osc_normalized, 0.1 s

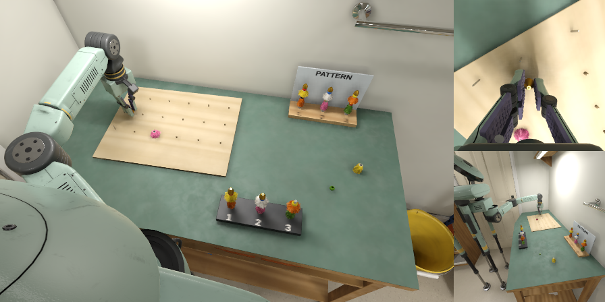R 757 344 45, 0 0 -100, 91 -42 0, 13. Base. Camera 178 -151 738, 56 15 -82, 22 -97 -2

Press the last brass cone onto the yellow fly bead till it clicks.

[-0.038, -0.081, 0.091, 0.001, -0.001, -0.050, 0.99, 0.000, 0.000, 0.000]
